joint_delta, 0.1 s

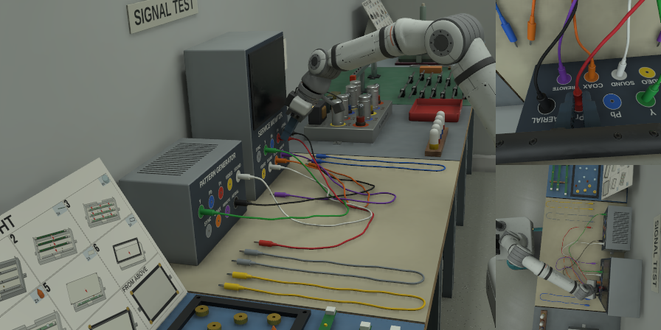R joints 36 31 78 20 45 -39, 655 -373 115, 50 -7 -86, 15 99 0, 11. Torso joints 259. Camera 380 1316 631, 21 -92 -33, -98 -20 -7

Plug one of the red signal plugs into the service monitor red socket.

R495513481498501507489
